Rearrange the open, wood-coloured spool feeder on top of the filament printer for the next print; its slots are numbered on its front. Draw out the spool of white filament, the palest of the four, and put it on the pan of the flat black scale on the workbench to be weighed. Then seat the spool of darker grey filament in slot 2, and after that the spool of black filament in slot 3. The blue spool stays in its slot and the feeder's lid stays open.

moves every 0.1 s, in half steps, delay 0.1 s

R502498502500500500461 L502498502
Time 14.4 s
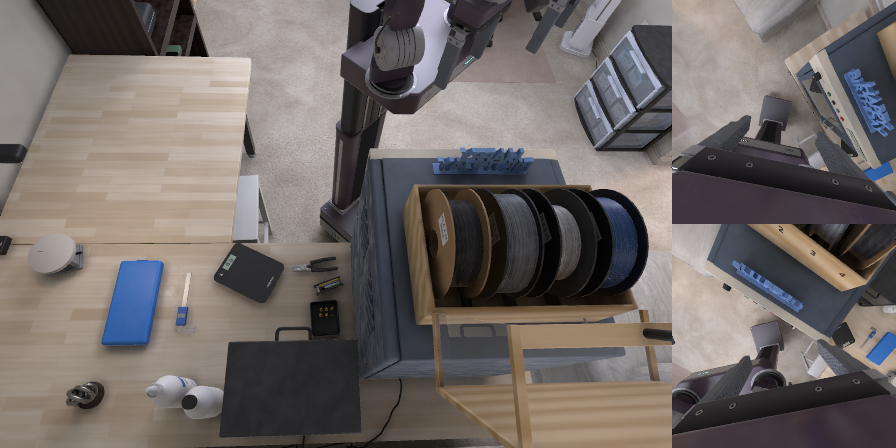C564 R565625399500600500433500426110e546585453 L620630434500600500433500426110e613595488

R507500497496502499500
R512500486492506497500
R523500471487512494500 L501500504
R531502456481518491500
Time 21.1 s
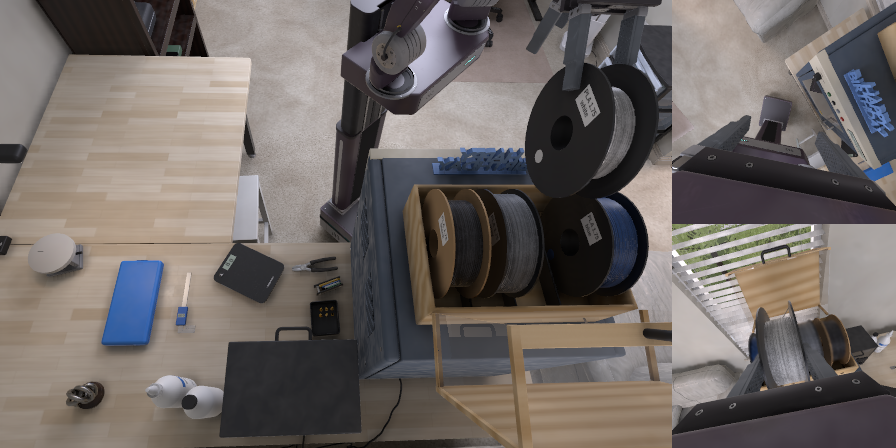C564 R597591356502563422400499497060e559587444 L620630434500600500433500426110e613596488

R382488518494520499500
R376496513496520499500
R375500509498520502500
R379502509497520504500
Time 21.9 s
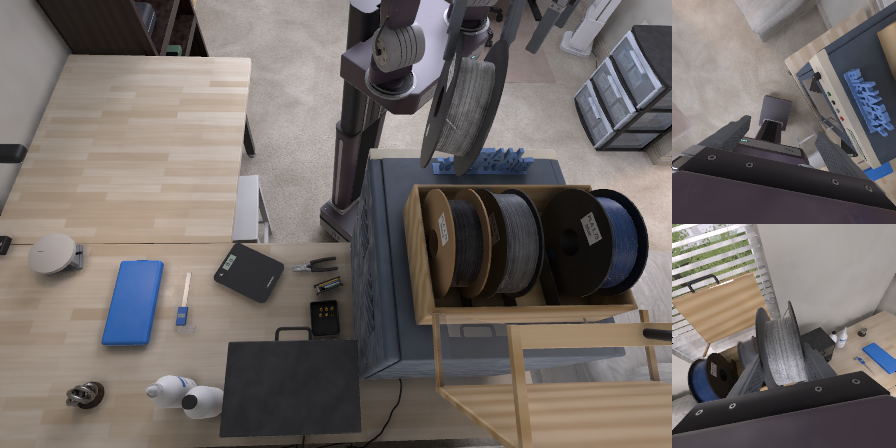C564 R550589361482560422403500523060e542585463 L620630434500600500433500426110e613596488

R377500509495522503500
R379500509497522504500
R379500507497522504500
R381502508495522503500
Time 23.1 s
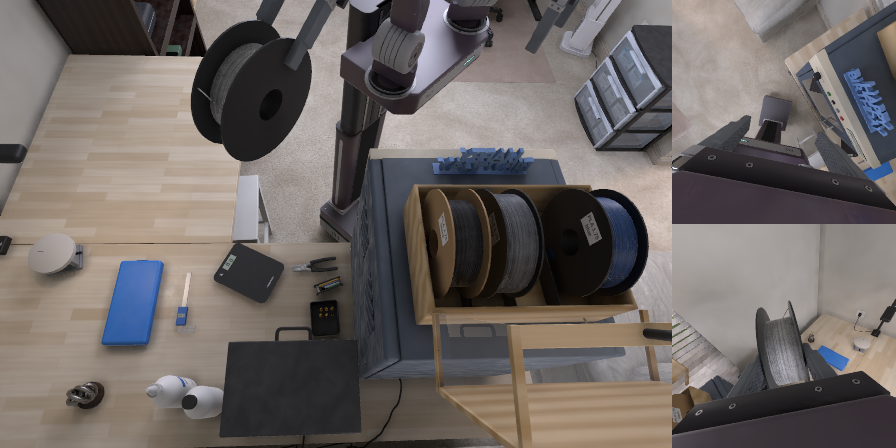C564 R478593365451557434419500559060e544585456 L619630434500600500433500426110e613595488

R479494505
R495494505498502502500
hold
hold
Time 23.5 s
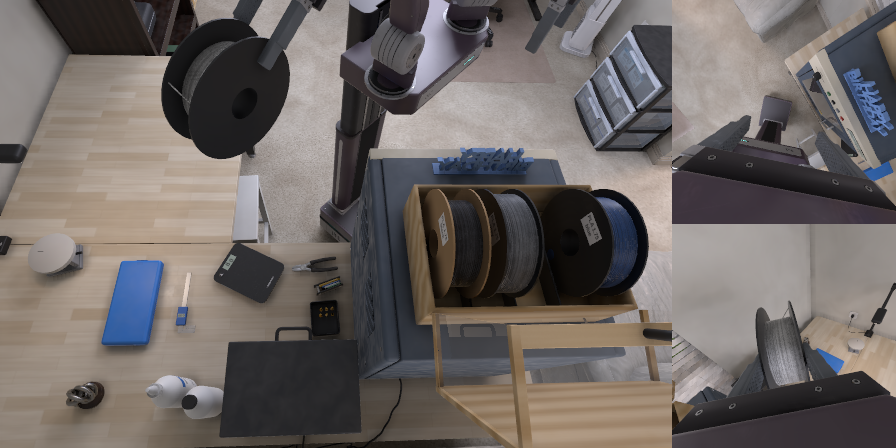C564 R471594365448556435422500563060e543585454 L619630434500600500433500426110e613595488

hold
hold
hold
R504494501
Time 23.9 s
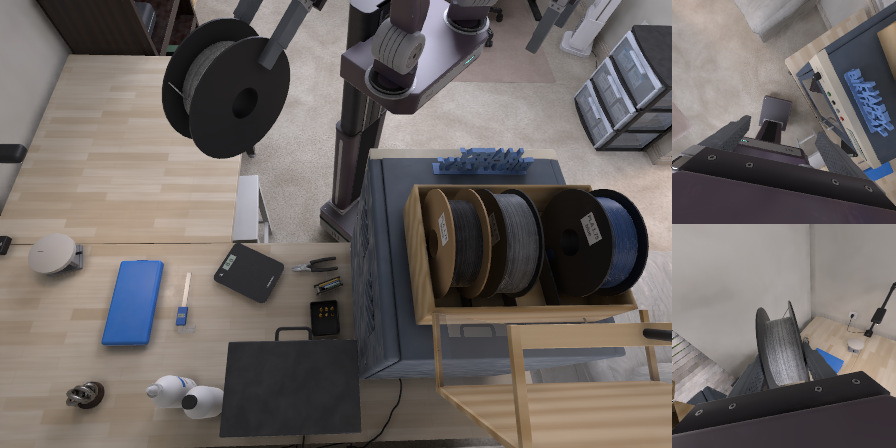C564 R471594365448556435422500563060e542585453 L619630434500600500433500426110e613595488

hold
R506494503
hold
hold
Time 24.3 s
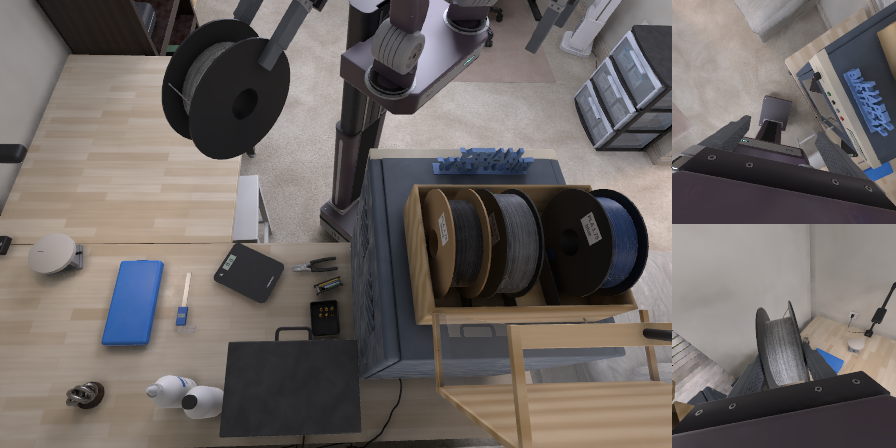C564 R471594365448556435422500563060e542585453 L619630434500600500433500426110e613595488

hold
R502498502 L502504502
R502508502e500514500 L502514502e500514500
R503522505498500502500e500530500 L501526504e500532498
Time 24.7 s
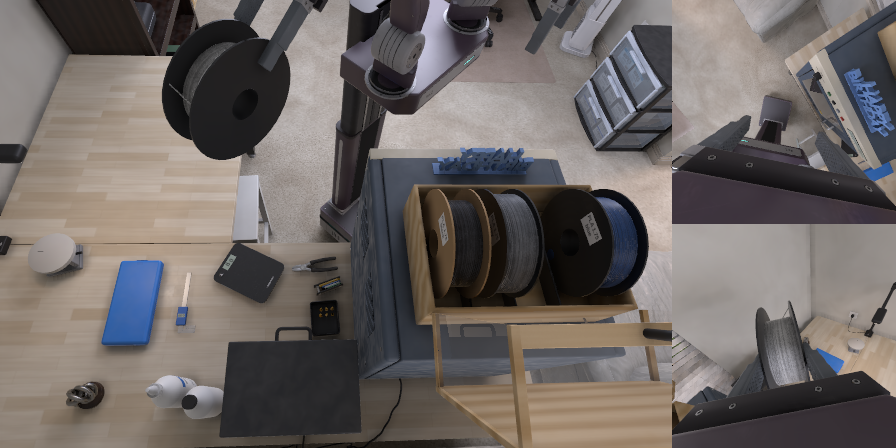C564 R471594365448556435422500563060e542585453 L619631434500600500433500426110e613595488

R503538505e502542502 L503542505e500542500
R503548505e503544505 L504552503e499540508
R504548503e503544505 L504552503e499540508
R504542503498500502500e502544502 L501548504e499540504
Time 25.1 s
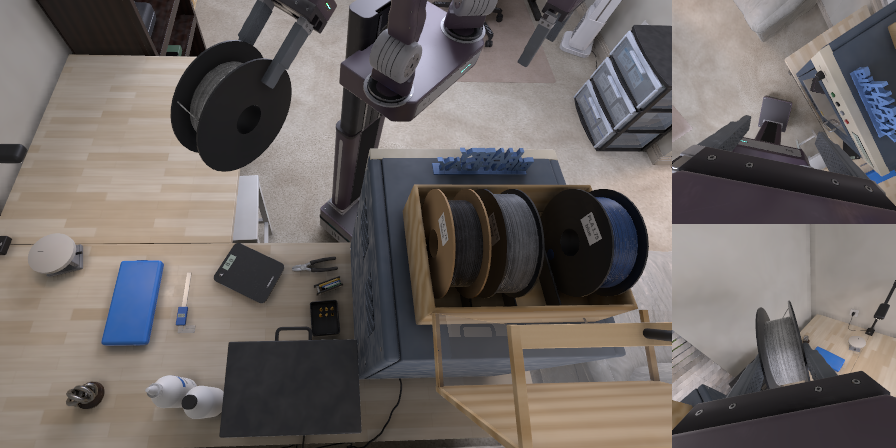C564 R471603365448555435422500563060e543592454 L619640434500600500433500426110e613602489

R503540505e500544500 L501544504e500542502
R503538505e498544500 L501540504e500544498
R503536505e498544498 L503540505e500546498
R504540503e498544500 L504544503e500544498
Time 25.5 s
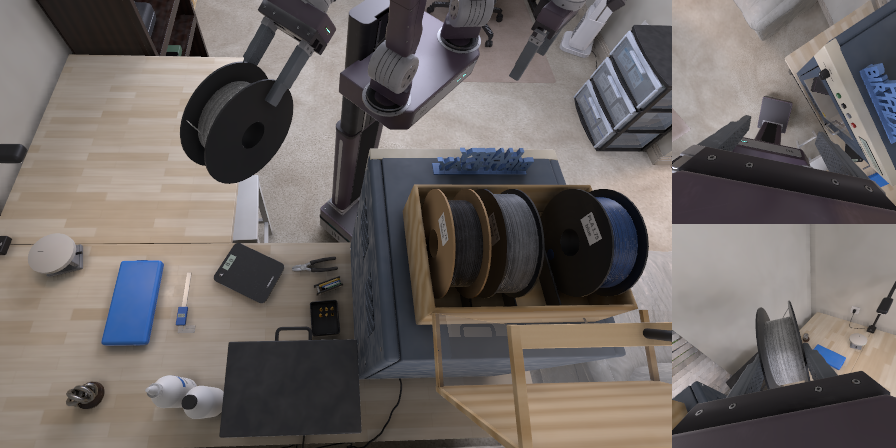C564 R471613365448555435422500563060e543601454 L619649434500600500433500426110e613611490

R502540502e500544500 L504544503e500544498
R503536505e498544498 L502542502e500544498
R503528505e497544495 L501534504e500550490
R503516505e495534493 L501520504e500542486
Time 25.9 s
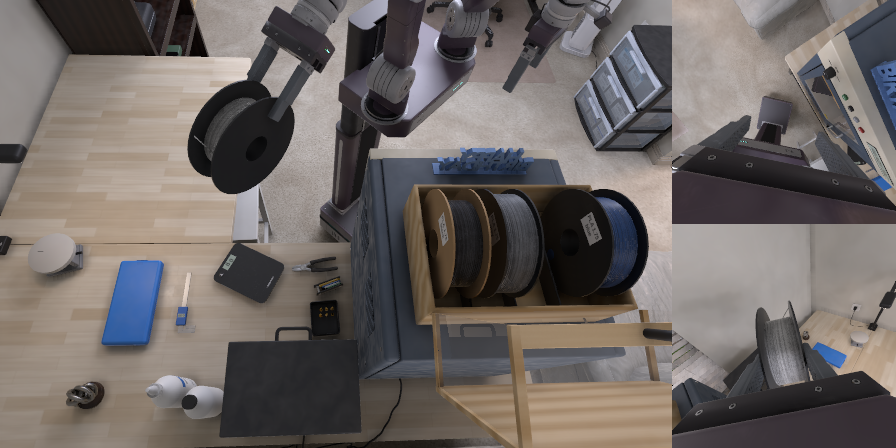C564 R471622365448556435422500563060e543610454 L619658434500600500433500426110e613620490

R502502502
hold
hold
hold
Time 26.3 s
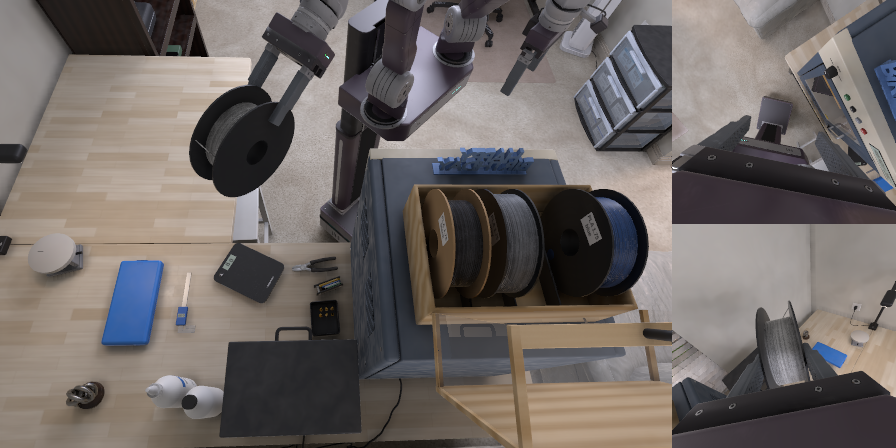C564 R471623365448555435422500563060e542615453 L619660434500600500433500426110e613626488

hold
R484504499501500506500
R462514494504502511500
R439528488510502516500
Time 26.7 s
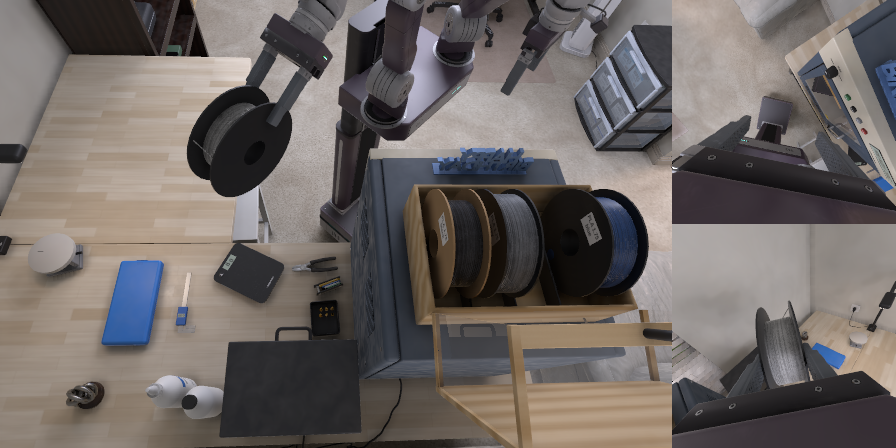C564 R469624364446555436422497563060e542615453 L620660435500600500433500426110e613625488

R423538486515502521500
R411548484518500525500
R407554485520498527500
R407560489522498528500
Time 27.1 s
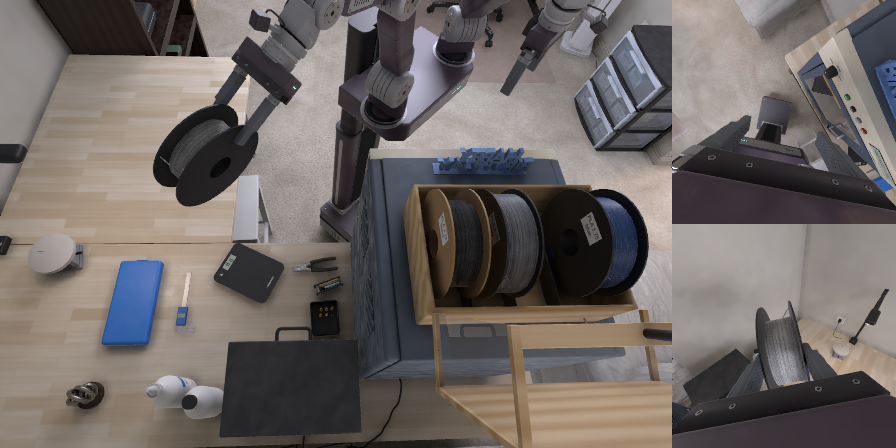C564 R452634360438554443424479562060e536616446 L619660434500600500433500426110e613626488

R410562490522496526500
R417568489524492526500
R421574488526488526500
R434582482525482522500
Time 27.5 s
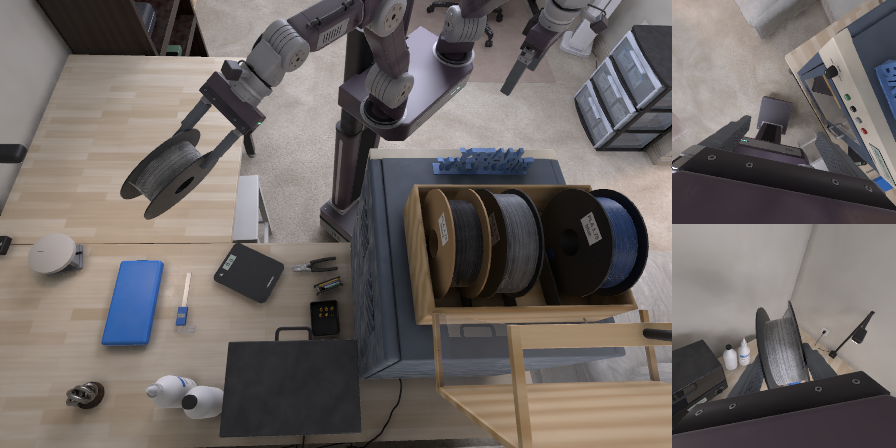C564 R433648357431551449428455553060e527619438 L619660434500600500433500426110e613625488

R445588477525478520500
R453592476523476520500 L504500503
R459594479524474518500
R457594489523476520500
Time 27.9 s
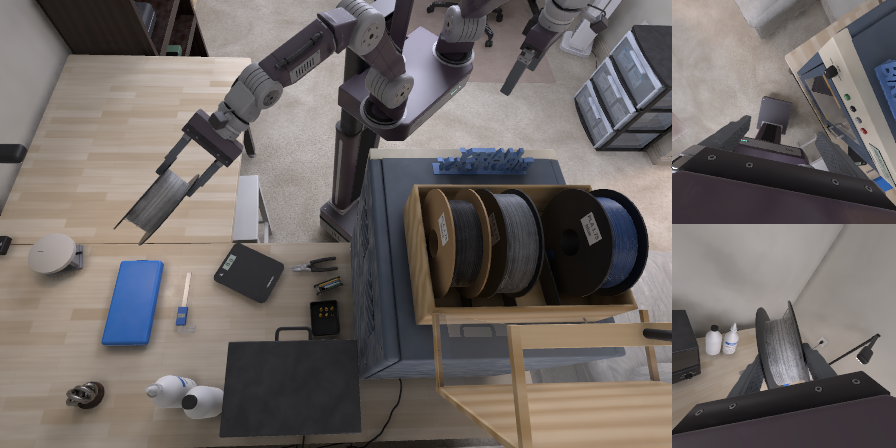C564 R421668351433551447428438531060e516626431 L619660434500600500433500426110e613625488

R449594500523482522500
R447598512525486524500
R448596522525488524500
R453596529525490522500
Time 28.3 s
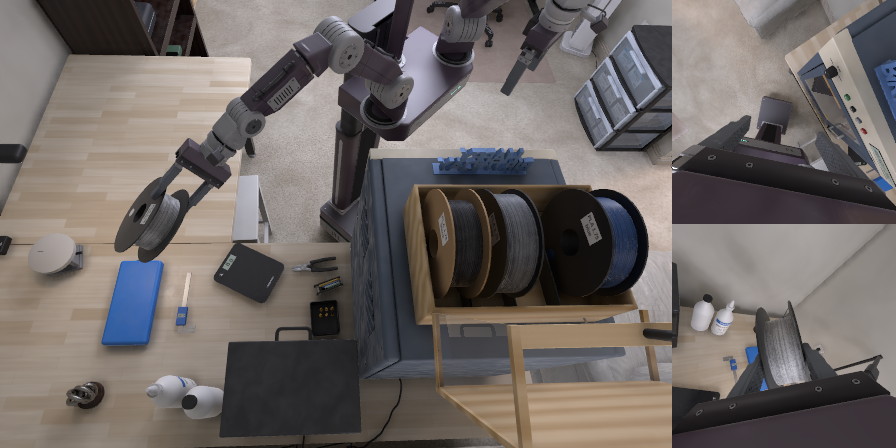C564 R410689351432550447436424509060e506634426 L619660434500600500433500426110e613625488

R454594533525490520500
R460594536525488522500
R464596539525488522500
R471600540525488520500
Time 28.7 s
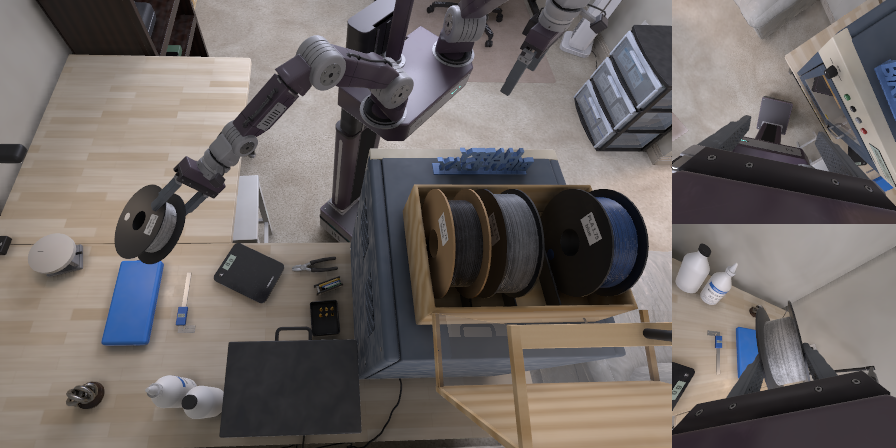C564 R401710357429549450448415490060e497644423 L619660434500600500433500426110e613625488

R480604535523484520500
R503606519518476515500
R528606500513470506500
R553602488511466498500
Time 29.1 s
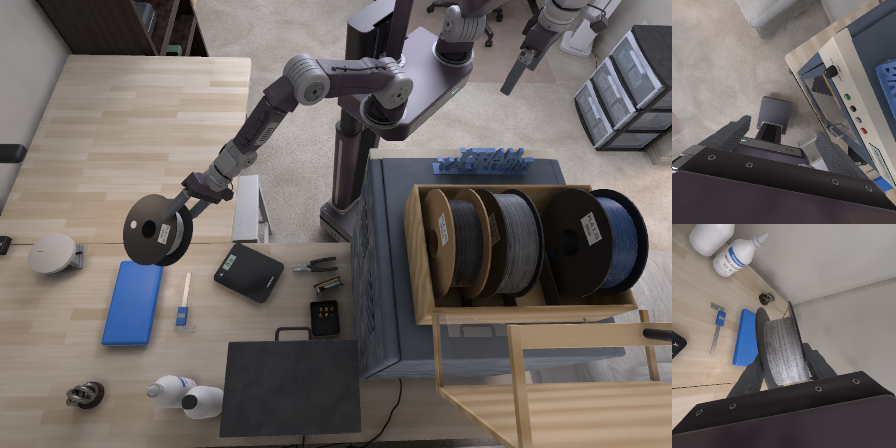C564 R398732361431549447461413470060e489656423 L619660434500600500433500426110e613625488

R567598486507464493500
R577594490504466488500
R580590496504468486500
R578588504504470488500
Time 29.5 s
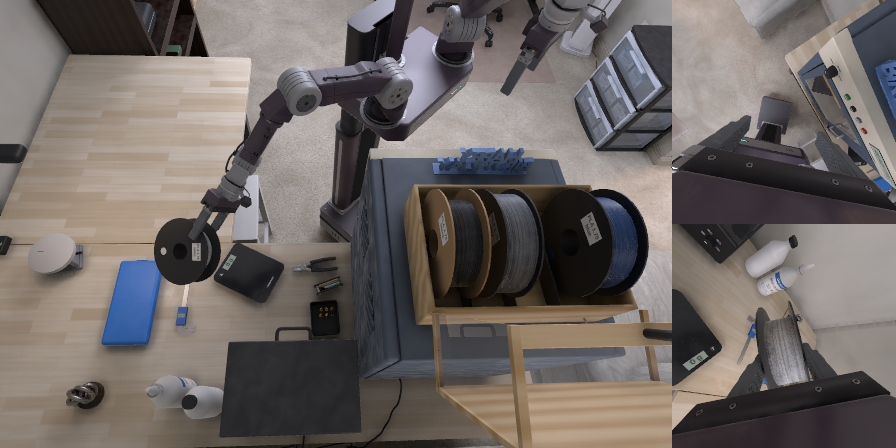C564 R412754358450556434464417456060e484666424 L619660434500600500433500426110e613625488

R577590510504472490500
R578588516501472492500
R580584521499472496500
R578574520496476497500
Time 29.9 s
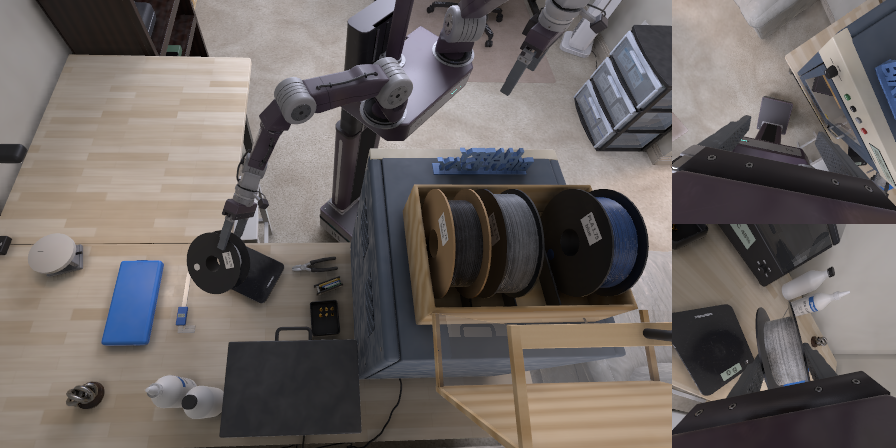C564 R427773360470561427468421447060e481676425 L619660434500600500433500426110e613625488

R572562519497480495500
R558542515497484495500
R543528511496488497500
R523512508498494500500
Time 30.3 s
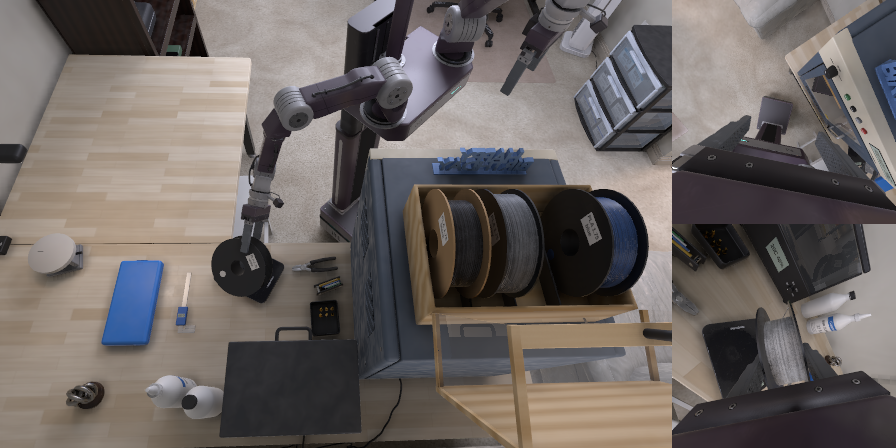C564 R441785364483560422473421445060e479686428 L619660434500600500433500426110e613625488

R510502504
hold
hold
hold
R502508498
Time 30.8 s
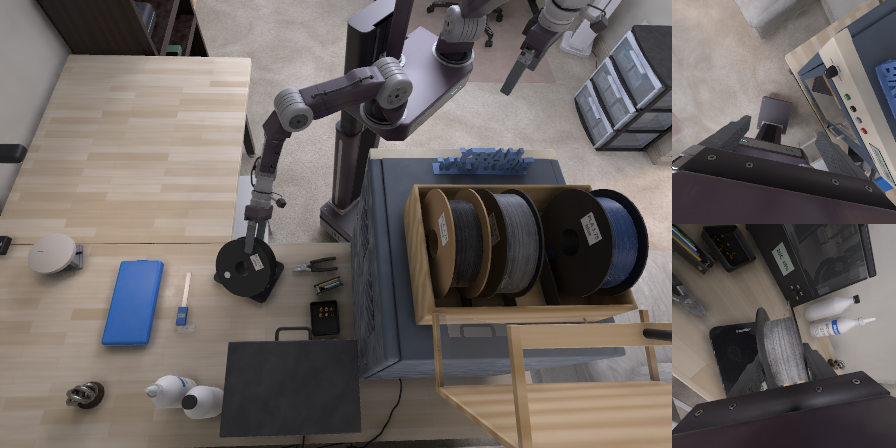C564 R442787364484561422474421444060e479688428 L619660434500600500433500426110e613625488

R503522496
R503532496
R503532496498500502500
R504528499
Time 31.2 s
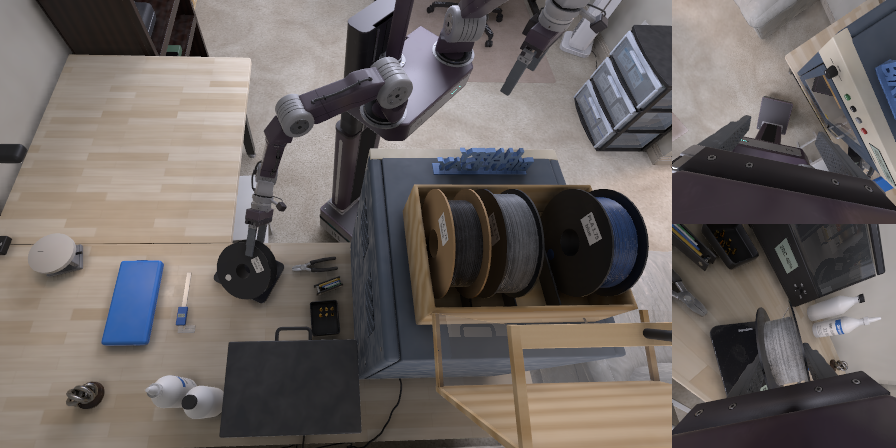C564 R442793363485561422474421444060e479693428 L619660434500600500433500426110e613625488

R504518501
R502506502
R502498502
hold
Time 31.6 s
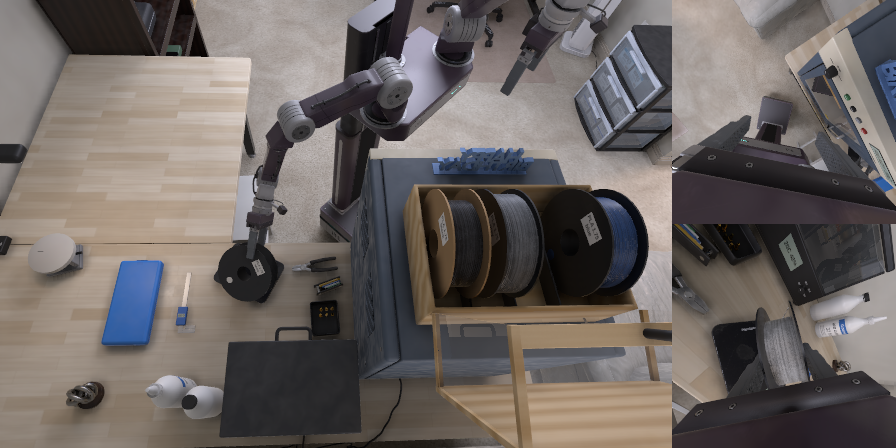C564 R442796363484560422475421444060e480698428 L619660434500600500433500426110e613625488

hold
R502498500502500500540
R502498500502500500540
R504500501500500500540
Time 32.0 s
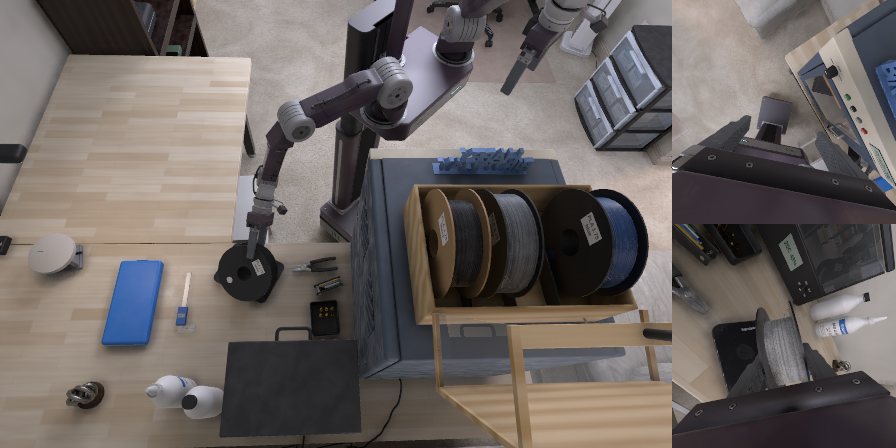C564 R442796363484560422475421444060e480698428 L619660435500600500433500426110e613625488

R504500503500500500540
R502496502500500500514
hold
hold
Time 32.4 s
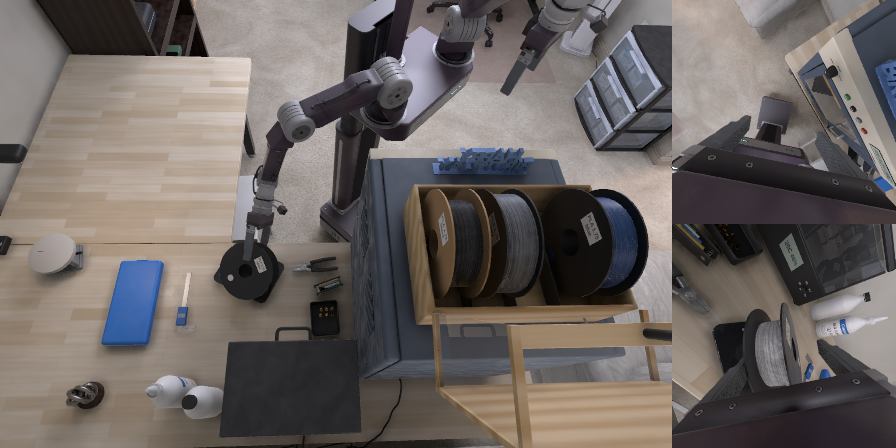C564 R442797363485560422474421444110e480699428 L619660434500600500433500426110e613625488

hold
R505514505
R506530511
R508540513
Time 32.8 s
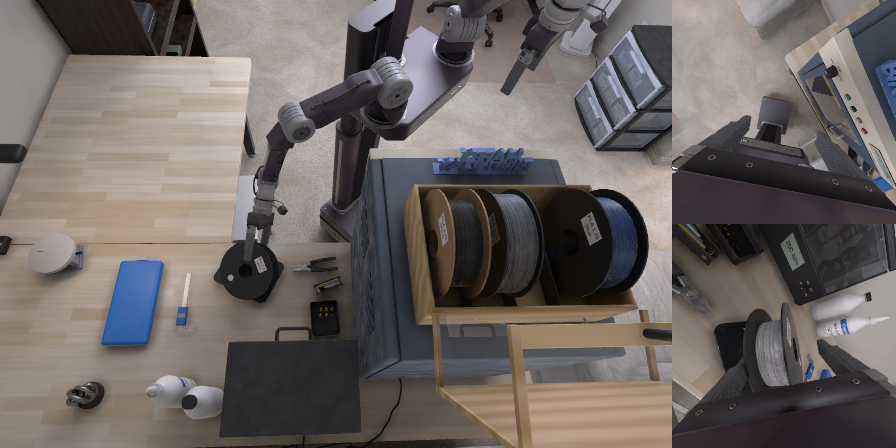C564 R443799363485560422475421444110e480700428 L619660435500600500433500426110e613625488

R508542515
R510542516
R510538516
R510534516
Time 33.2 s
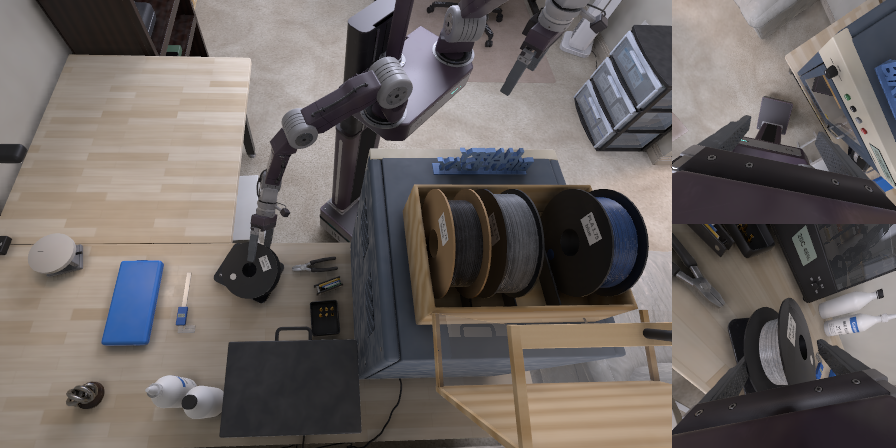C564 R444808366485560422475421444110e482709431 L619660434500600500433500426110e613625488

R509530518
R509522520
R510514524
R512512524
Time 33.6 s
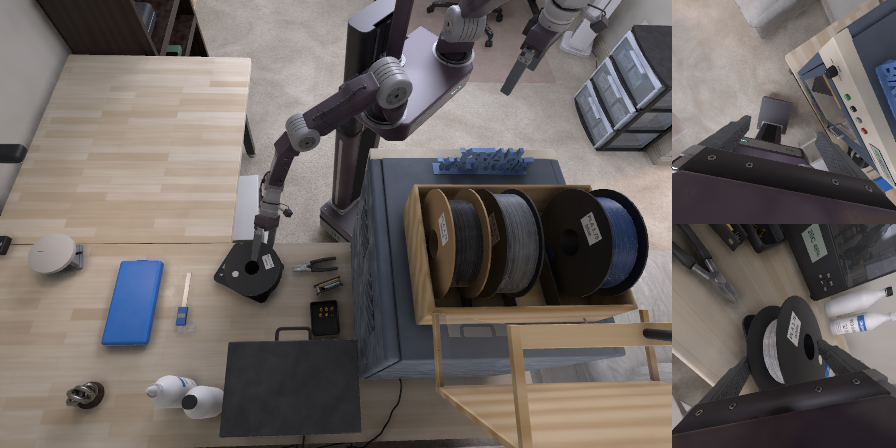C564 R446814370485560422475421444110e483716433 L619660434500600500433500426110e613625488

R514510525
R514508527
R514506527
R515500531
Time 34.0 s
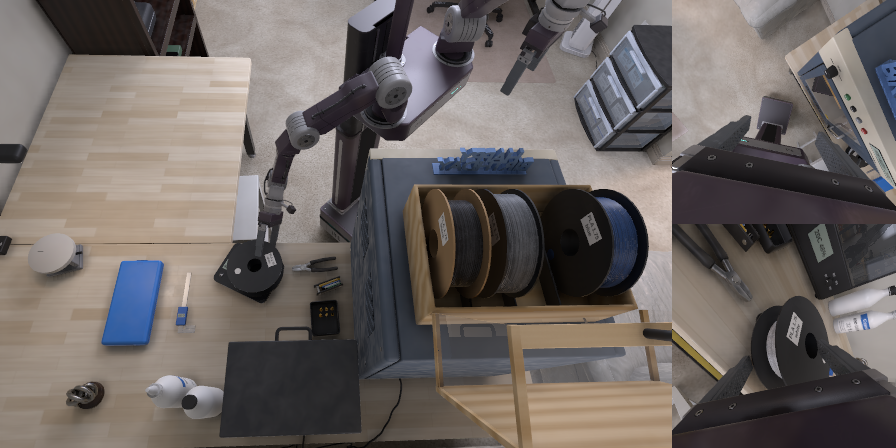C564 R448817375484560422475421444110e483717436 L619660435500600500433500426110e613625488

R517492535
R515472535
R513456534
R509454530
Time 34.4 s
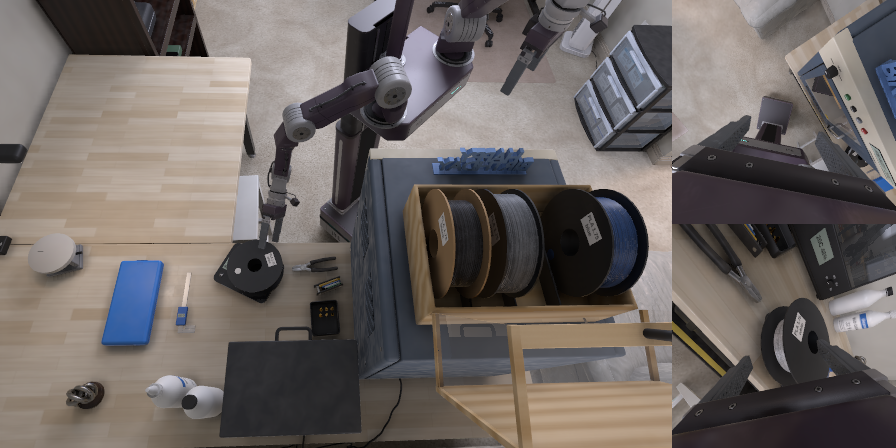C564 R451814382484560422475421444110e480713439 L619660435500600500433500426110e613626488

R506462523
R504476511
R504490503
hold
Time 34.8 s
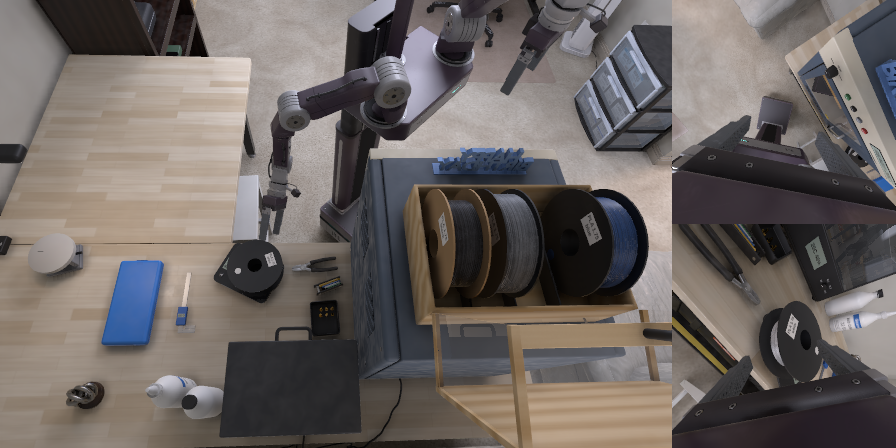C564 R451807386484560422474421444110e476704442 L619660435500600500433500426110e613626488

hold
hold
hold
R502496502
R502488500e500492500 L504490503e500490500
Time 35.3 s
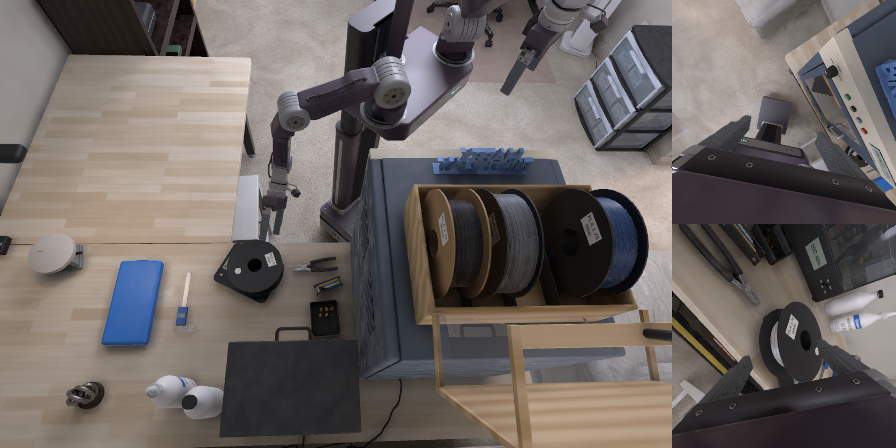C564 R451807386484560422474421444110e476704442 L619660435500600500433500426110e613626488

R502474500e500476498 L504476501e500474500
R502458500e500460498 L504460501e501462496
R504446501e498448500 L504448501e499460492
R504442501e498444498 L504444501e499456496
